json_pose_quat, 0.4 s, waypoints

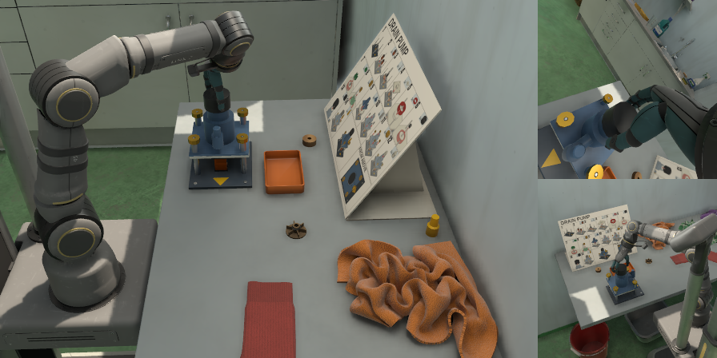R 320 298 178, 0 0 -100, -32 95 0, 63, tips 13 2 105, 18 77 105, 4 77 105. Base. Camera 410 -754 809, 1 77 -63, 100 -3 -1
{"arm": {"position": [0.320, 0.298, 0.178], "rotation": [0.000, 0.162, -0.987, 0.002], "gripper": 0.063, "thumb": [0.013, 0.002, 0.105], "index": [0.018, 0.077, 0.105], "middle": [0.004, 0.077, 0.105]}, "base": [0.000, 0.000, 0.000]}

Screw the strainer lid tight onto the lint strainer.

{"arm": {"position": [0.321, 0.298, 0.177], "rotation": [-0.001, 0.375, -0.927, -0.002], "gripper": 0.053, "thumb": [0.013, 0.006, 0.105], "index": [0.018, 0.072, 0.105], "middle": [0.004, 0.071, 0.105]}, "base": [0.001, -0.001, 0.000]}
